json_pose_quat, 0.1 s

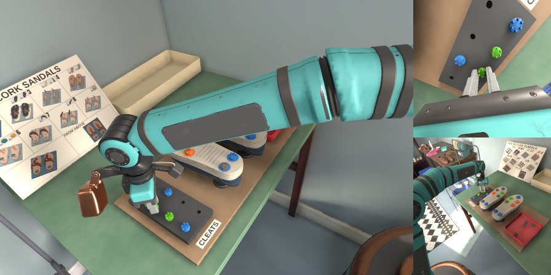R 694 489 43, 0 0 -100, -84 55 0, 19. Camera 280 603 610, 59 -44 -67, -67 -74 -10
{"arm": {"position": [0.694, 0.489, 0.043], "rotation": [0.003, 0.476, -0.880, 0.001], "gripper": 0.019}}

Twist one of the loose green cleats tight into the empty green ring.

{"arm": {"position": [0.695, 0.488, 0.067], "rotation": [0.002, 0.476, -0.880, 0.001], "gripper": 0.000}}
